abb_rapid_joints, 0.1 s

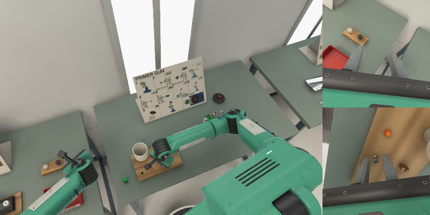R joints 49 22 -83 103 -130 89 -33, 445 -16 45, 0 1 -100, 93 37 1, 27. L joints 101 59 -124 122 26 -66 -78, 618 332 257, 74 19 -64, 25 -97 0, 53. Torso joints 817. Base. Camera 114 189 1180, 46 -29 -84, -55 -84 -1
T_ROB_R: MoveAbsJ [48.6,21.6,-82.9,103.4,-129.6,89.4,-32.6], vmax, fine, tool0;
T_ROB_R: g_MoveTo 26.6;
T_ROB_L: MoveAbsJ [100.6,58.5,-124.1,121.7,25.9,-65.8,-77.9], vmax, fine, tool0;
T_ROB_L: g_MoveTo 53.1;
Set_torso [817.4];
Set_base [0.0,0.0,0.0];

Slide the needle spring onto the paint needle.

T_ROB_R: MoveAbsJ [48.6,21.6,-82.9,103.3,-129.6,89.4,-32.7], vmax, fine, tool0;
T_ROB_R: g_MoveTo 20.6;
